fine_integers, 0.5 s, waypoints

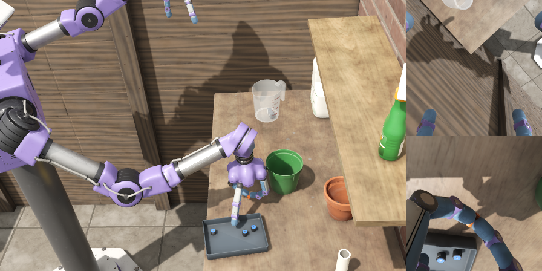R 682 -491 34, 4 -5 -100, 63 -78 7, 2, tips 0 -11 162, 131 0 169, 0 11 162, -128 0 170. L 755 39 521, 24 -10 -97, -44 -90 -2, 195, tips 0 110 179, 110 0 179, 0 -110 179, -110 0 179. Camera 214 -1439 1268, 24 71 -66, 91 -40 -9
68209,-49136,3387,29001,10263,376,245,0,-1122,16225,13083,-1,16905,0,1083,16235,-12833,21,17034,75533,3875,52107,29950,-7047,4013,19540,0,10978,17881,10985,-2,17878,-3,-10985,17878,-10986,1,17877

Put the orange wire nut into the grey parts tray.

68063,-49185,3837,28901,10241,296,0,0,-633,15923,11895,-1,17552,0,383,15735,-11725,22,17668,75539,3866,52109,29951,-7047,4017,19540,0,10979,17881,10987,-2,17877,-3,-10987,17877,-10987,1,17877
